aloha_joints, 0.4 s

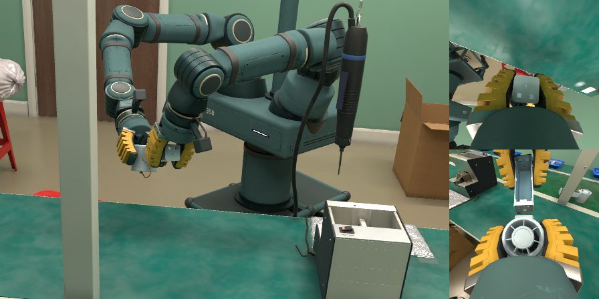R joints 7 78 46 75 15 13 73, 663 225 125, 26 90 -34, 96 -20 22, 51. L joints 35 57 50 55 140 -78 74, 687 321 163, 7 -35 -94, 94 -30 18, 27. Torso joints 7. Camera 1327 1143 615, -64 -67 -38, -74 67 7
[0.617, 0.999, 0.865, 0.959, 2.440, -1.368, 1.287, 0.31, 0.114, 1.360, 0.806, 1.312, 0.262, 0.225, 1.269, 0.59, 0.007]

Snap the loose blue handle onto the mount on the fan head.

[0.625, 0.986, 0.864, 0.976, 2.438, -1.355, 1.304, 0.06, 0.114, 1.359, 0.806, 1.312, 0.263, 0.225, 1.269, 0.48, 0.007]
